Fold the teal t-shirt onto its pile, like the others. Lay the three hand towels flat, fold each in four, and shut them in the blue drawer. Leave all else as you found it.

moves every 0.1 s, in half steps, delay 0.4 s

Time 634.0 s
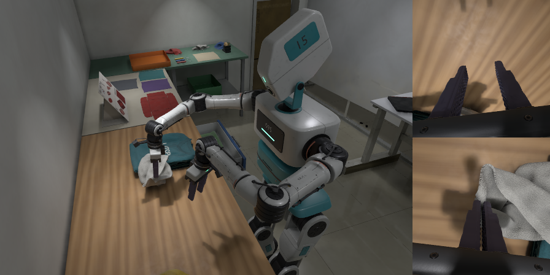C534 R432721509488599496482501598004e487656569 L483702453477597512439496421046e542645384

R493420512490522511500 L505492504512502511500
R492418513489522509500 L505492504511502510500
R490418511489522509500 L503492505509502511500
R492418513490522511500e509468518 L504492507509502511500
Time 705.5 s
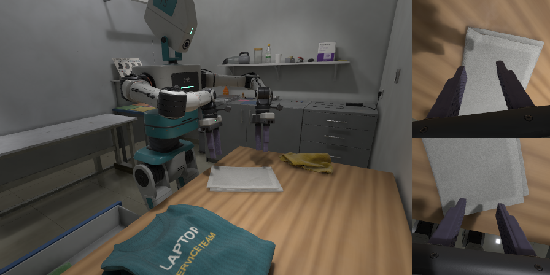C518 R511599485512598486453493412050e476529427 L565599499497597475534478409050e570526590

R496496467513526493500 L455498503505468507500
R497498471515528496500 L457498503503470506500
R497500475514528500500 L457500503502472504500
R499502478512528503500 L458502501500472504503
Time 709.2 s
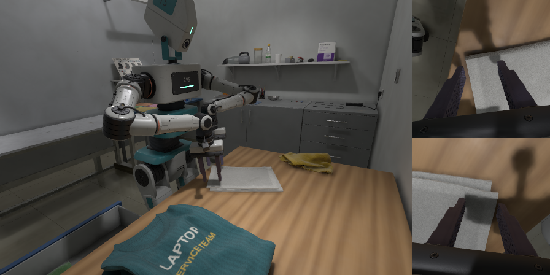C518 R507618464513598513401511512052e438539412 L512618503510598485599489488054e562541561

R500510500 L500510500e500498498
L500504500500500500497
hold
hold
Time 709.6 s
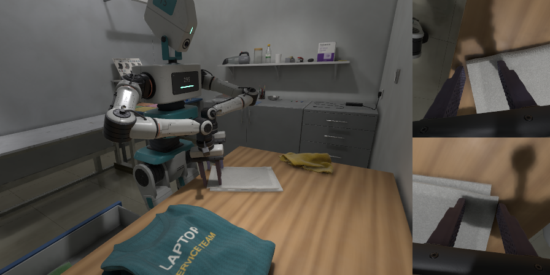C518 R507622464513598513401511512052e438541413 L511622502510598485599489488054e561544561

hold
hold
hold
R500502498500502500492 L500506502500498502493
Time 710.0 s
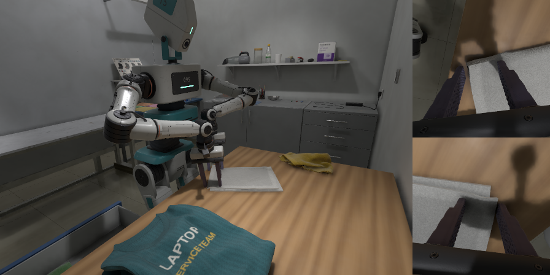C518 R507623464513598513401512512052e438542413 L512623502510598485599488488054e561543560

R502504498498502500490 L502508502500498502490
R504504498498502500490 L504504500
R506504499 L508504501500498498490
R506504499500500498490 L510504499500498496490
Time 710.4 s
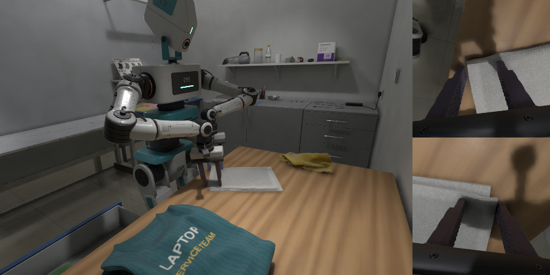C518 R507623464513598513401512512052e438542413 L511623502510598485599488488045e561543560

R508502499500500496490 L508504501502500498497
R506502499500500498495 L510504501500500498500
R508502499500500498490 L512504499500500498490
R508502499 L512504499500500496490
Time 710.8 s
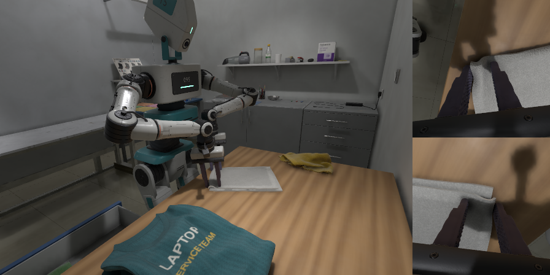C518 R508623464514598512402512513034e439542413 L512624502510598484599488489032e561544561

R508504497500500498490 L512504499500498496490
R508504497498500498490 L512506499500498496500
R508504499498500498490 L514506500
R508504499500500498500 L516506500499500494500
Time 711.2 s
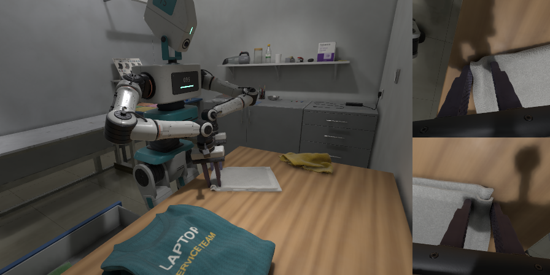C518 R509623464516598512402514513033e439543413 L513624502511598485599487489032e561543561

R508504499500500498490 L510506499500500496490
R506504497500500498500 L512506499500500496490
R506506499500500498492 L516506500500498496490
R506506499500500498492 L516508500
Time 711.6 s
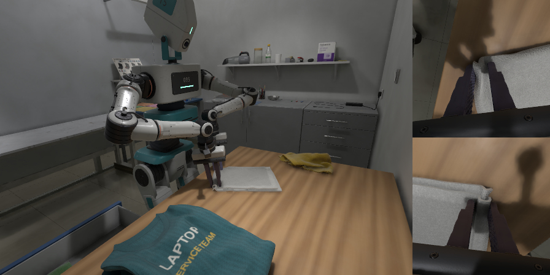C518 R510624464518598511402516513023e439543413 L515624502513598485598485490022e561543561

R506506499500500500494 L510508499500500496491
R504506498500500500494 L506506501500500498493
R502506498500500500494 L506506501500500500493
L506506501500500500493
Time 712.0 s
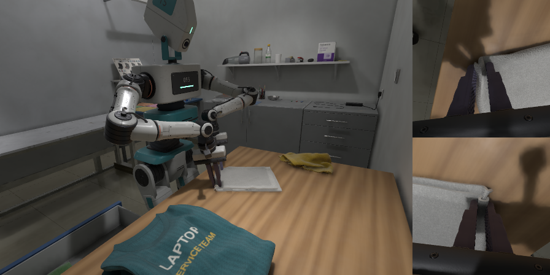C518 R512624464520597511403518513013e439543413 L516624502516598484598483490014e561543561

hold
L502508502502500500495
L502508502502500500495
L502508502502500500495
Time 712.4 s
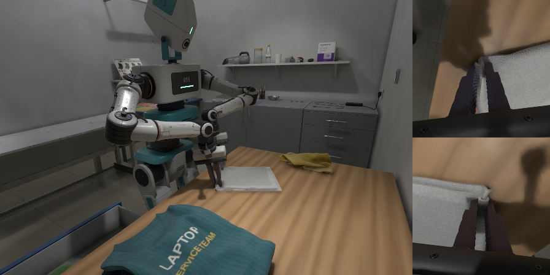C518 R512624464520597511403519513012e439543413 L517624501516597484598482490011e561543561

hold
hold
hold
hold
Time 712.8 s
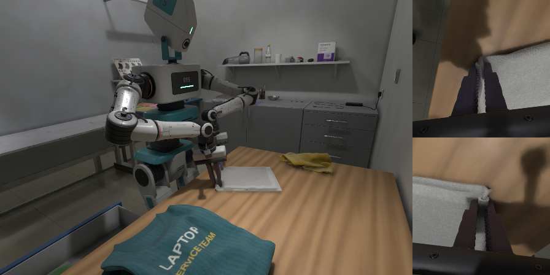C518 R512624464520597511403519513012e439543413 L517624501517597484598481489010e561543560

hold
R504494498 L506496503
R508482499 L510484503
R514474500500500502500 L514476502502498502500
R516470500 L516472502
R516472498 L518472500500500502500
R517474496500500502500e518480498 L518472500
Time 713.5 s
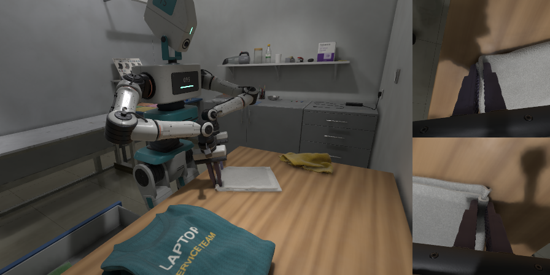C518 R513622464520597511403518513012e439543413 L517622502517597484598482489008e562542560

R521472496e524482501 L520472498502500502500
R525470497500500504500 L524472499502500504500
R527472495499500506500 L529472497501500506500
R531472496502500504500 L531472498
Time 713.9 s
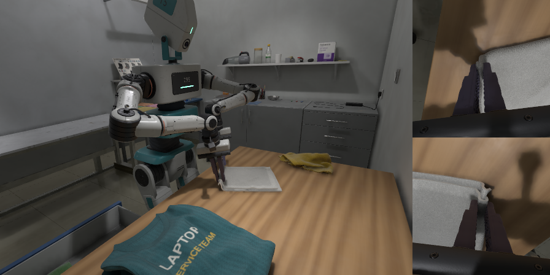C518 R516616463519598511402517513012e442541413 L521617502515598484598483490008e564539563

R533474496502500504500 L532476498502500504500
R533478496500500504500 L533478496502502504500e508476519
R535482494500500504500 L535482496502500504500
R535486494500500504500 L535486496500500504500
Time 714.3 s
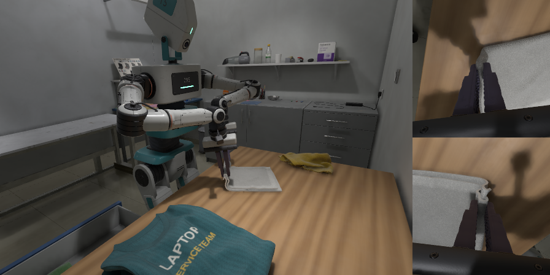C518 R522610463516598512402514513012e448538414 L527610501512598485599486490008e566534568

R537488494500500504500 L539488497500500504500
R539490495500500504500 L539490497502500504500
R539492495500500504500 L539492495502500504500
R539496495500500504500 L539496495502500504500
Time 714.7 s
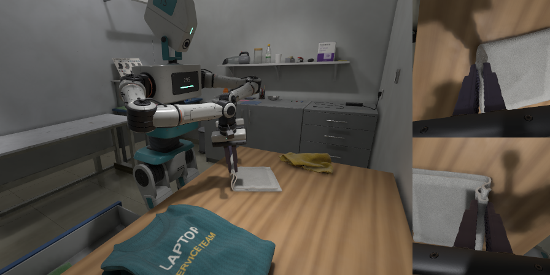C518 R529605462512598513401511513012e455535416 L534606500509599485599489489008e568530572

R539500495500500504500 L541500497502500504500
R541506493500500504500 L541506495500500504500
R541510493500500504500 L541512495500500504500
R541514495 L543514495502500504500
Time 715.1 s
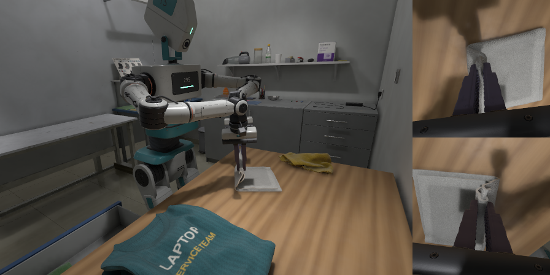C518 R538603461509599513401507513012e463534419 L542603499506599486599493489008e569528577

R539518495500500502500 L539516497501500506500
R537520494502500504500 L535518496
R533518496 L533520496500500502500
R529518495 L529520497
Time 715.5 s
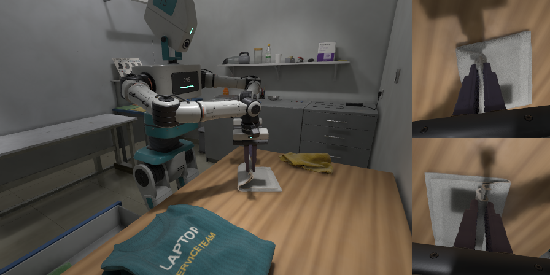C518 R546605460505599513401503513012e471534425 L551605498502599486599496489008e569529579

R525520495 L525520497
R523522497 L523520497
R523524497 L522522499e499504494
R523522497 L522522499e499504494
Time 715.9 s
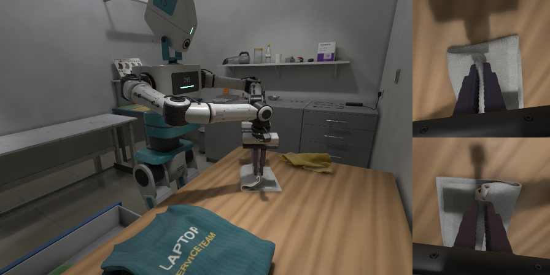C518 R554609459503599514401501513012e479536431 L559609497499599486599499489008e569531580

R521520496498500502500 L520520498500500502500e498506496
R521520496 L520522498500502504500
R521520496500500504500 L520522498502502504500
R519520496 L516518498502500504500
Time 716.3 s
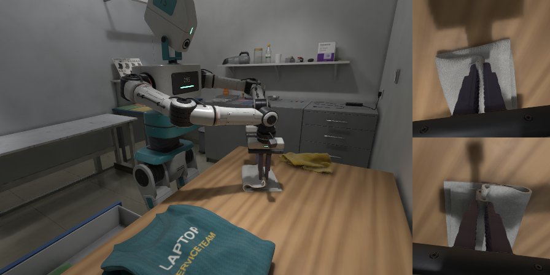C518 R559614458503599514401501513012e483538436 L564614496500599486599499489008e568533579

R510512497500500502500 L510512499
hold
hold
hold
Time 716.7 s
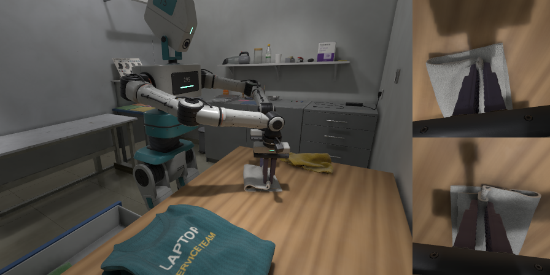C518 R564618458500599514401498513012e489539443 L568618496497599487599502488008e568535578

R500502502500496500500 L493500505500496500500
R499500506500490500500 L487500508500492500500
R499500506500490500500 L487500508500492500500
R502500504500490500510 L489500507500492500510
